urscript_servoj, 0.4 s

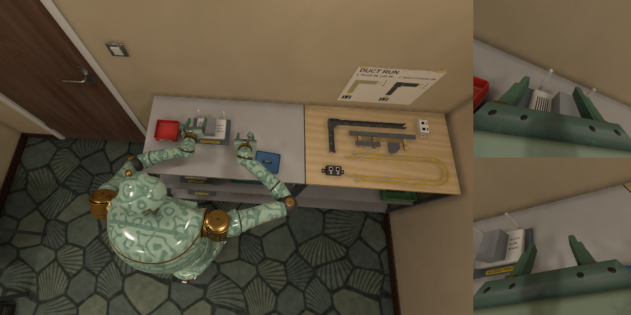R joints 77 66 -78 122 50 -65 -98, 575 -274 130, 79 10 -60, 12 -99 -1, 64. L joints 57 8 -65 95 9 -95 -68, 625 1 119, 95 2 -31, 10 -96 25, 86. Torso joints 294. Base. Camera -16 -333 1457, 33 6 -94, 18 -98 0
servoj([1.3444, 1.1514, -1.3552, 2.1257, 0.8809, -1.1426, -1.7185]) # right
rq_move(108) # right
servoj([0.9871, 0.1353, -1.1386, 1.6578, 0.1518, -1.6504, -1.1849]) # left
rq_move(56) # left
set_torso([0.294])
set_base([0.000, 0.000, 0.0000])

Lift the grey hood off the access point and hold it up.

servoj([1.3441, 1.1513, -1.3551, 2.1255, 0.8806, -1.1415, -1.7189]) # right
servoj([0.9480, -0.1312, -1.0461, 1.5956, 0.3699, -2.0378, -1.3305]) # left
